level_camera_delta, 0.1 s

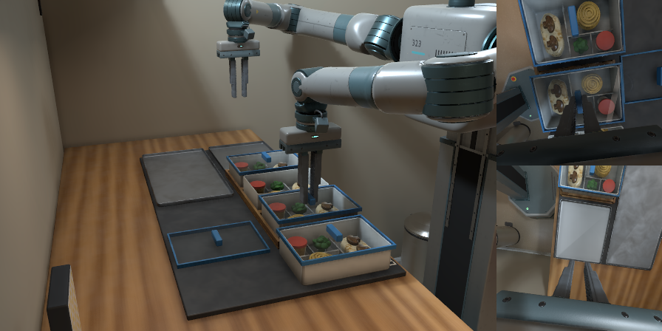R -35 348 1578, 0 100 0, -96 0 -29, 22. L 131 471 1034, 0 100 0, -96 0 -29, 13. Base. Camera 1399, -1 35 93, 100 2 0

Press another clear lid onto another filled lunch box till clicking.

R500500500 L500502499500500500515 B500500500
